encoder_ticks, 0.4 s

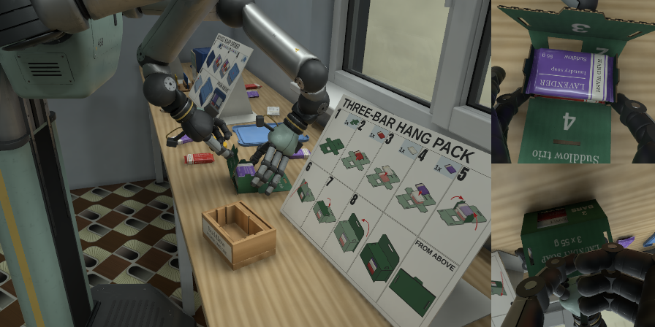R joints 106 -14 -128 134 -77 -49 149, 395 11 96, 63 21 -75, -13 98 16, 0, tips 0 0 145, 23 11 108, 0 11 108, -23 11 108. L joints 88 -4 -130 53 -72 58 63, 465 22 34, -61 -11 -78, -17 99 -1, 88, tips 0 51 145, 23 -77 145, 0 -55 148, -23 -77 145. Torso joints 700. Base. Camera 428 -944 515, 1 90 -43, 100 -1 0
3258,1887,592,3576,1175,1494,3744,0,0,0,145,23,11,108,0,11,108,-23,11,108,3055,2000,567,2656,1223,2702,2764,88,0,51,145,23,-77,145,0,-55,148,-23,-77,145,700,0,0,2048

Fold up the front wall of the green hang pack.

3258,1887,591,3576,1175,1494,3745,0,0,0,145,23,11,108,0,11,109,-23,11,108,3055,2004,573,2662,1223,2697,2767,93,0,54,144,23,-78,145,0,-58,148,-23,-77,145,700,0,0,2048
